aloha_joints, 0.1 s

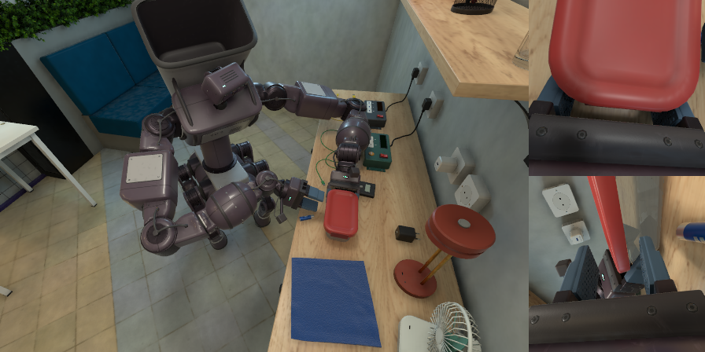R joints 105 43 -67 118 5 -54 -20, 711 125 71, 68 68 -27, -19 -19 -96, 46. L joints 61 77 -19 122 -112 45 9, 731 218 23, 55 -56 -62, -71 -70 0, 77. Torso joints 44. Camera 1079 -229 683, -64 31 -70, 49 87 -6
[1.058, 1.349, -0.328, 2.131, -1.963, 0.780, 0.154, 0.82, 1.833, 0.756, -1.176, 2.055, 0.089, -0.945, -0.353, 0.49, 0.044]

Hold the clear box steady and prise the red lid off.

[1.057, 1.348, -0.329, 2.131, -1.964, 0.778, 0.154, 0.77, 1.941, 0.812, -1.201, 2.061, 0.356, -0.977, -0.423, 0.49, 0.044]
